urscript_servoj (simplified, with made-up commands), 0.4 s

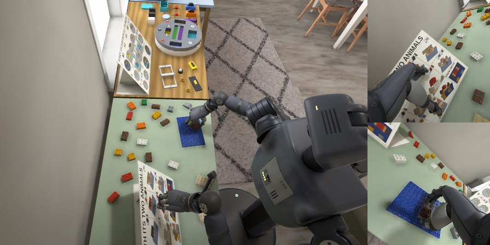R joints -44 11 53 124 60 -66 -32, 209 -473 54, 0 2 -100, 100 -7 0, 42, tips 15 17 124, 23 74 125, 6 74 125, -10 42 56, -22 42 51. L joints 42 10 -57 121 24 -99 37, 420 -60 202, 0 0 -100, -82 57 0, 96, tips 15 12 123, 21 -106 124, 4 -106 125, -13 -107 122, -28 -104 102. Torso joints 740. Base. Camera 533 179 1159, -20 -52 -83, -96 25 8
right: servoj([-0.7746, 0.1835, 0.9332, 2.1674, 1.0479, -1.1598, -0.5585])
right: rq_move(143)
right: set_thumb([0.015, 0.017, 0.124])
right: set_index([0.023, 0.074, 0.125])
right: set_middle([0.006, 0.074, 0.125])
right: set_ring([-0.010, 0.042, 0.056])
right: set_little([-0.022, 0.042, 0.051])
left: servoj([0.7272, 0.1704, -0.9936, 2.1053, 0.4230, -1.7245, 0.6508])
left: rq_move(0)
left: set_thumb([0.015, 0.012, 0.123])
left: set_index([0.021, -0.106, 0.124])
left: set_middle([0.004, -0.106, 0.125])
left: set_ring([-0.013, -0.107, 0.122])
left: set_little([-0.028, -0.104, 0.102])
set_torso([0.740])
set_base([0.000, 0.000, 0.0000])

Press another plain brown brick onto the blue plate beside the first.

right: servoj([-0.7659, 0.1721, 0.9070, 2.1302, 1.0392, -1.1237, -0.6025])
right: rq_move(182)
right: set_thumb([0.016, 0.037, 0.120])
right: set_index([0.023, 0.065, 0.123])
right: set_middle([0.006, 0.063, 0.122])
right: set_little([-0.021, 0.041, 0.051])
set_base([0.000, 0.000, -0.0003])
